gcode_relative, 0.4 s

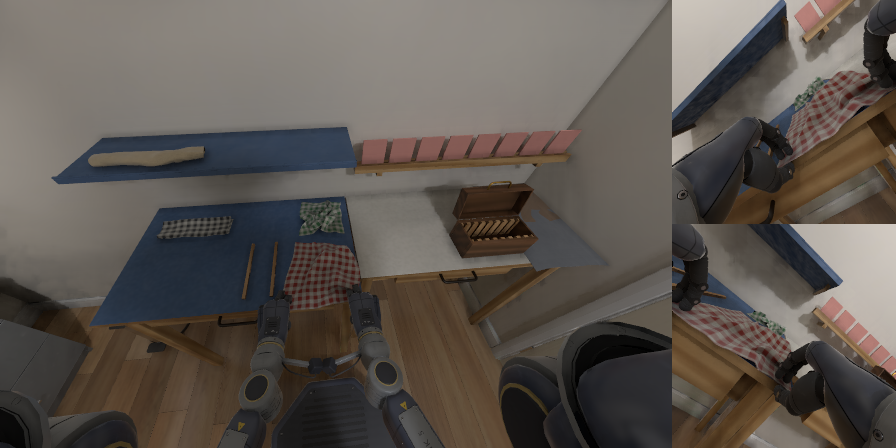R 361 -83 805, 55 0 -84, 84 4 55, 10, tips 16 38 122, 24 62 126, 7 63 124, -9 40 62, -21 40 56. L 363 109 805, 55 0 -83, -83 3 -55, 11, tips 16 -36 123, 24 -61 125, 6 -62 124, -10 -40 61, -21 -40 56. Base. Head -6 49. Camera 106 -7 1443, 66 -7 -75, -10 -100 0

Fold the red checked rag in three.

T1 G91 G1 X-4.7 Y-0.4 Z0.6 A0.0 B-11.4 C-0.1 S0.1
T1 M100 (thumb) -0.4 4.7 -1.2
T1 M100 (index) -0.2 -1.7 -0.6
T1 M100 (middle) 0.1 -1.7 -0.6
T1 M100 (ring) -0.9 0.8 -1.4
T1 M100 (little) -0.3 1.3 -1.8
T2 G91 G1 X-5.4 Y-0.8 Z-0.1 A-0.1 B-11.0 C-0.2 S0.0
T2 M100 (thumb) 0.1 -6.0 -2.3
T2 M100 (index) -0.9 4.6 -0.9
T2 M100 (middle) 0.0 4.8 -1.6
T2 M100 (ring) 0.1 -1.2 -1.8
T2 M100 (little) -0.7 -1.2 -3.0
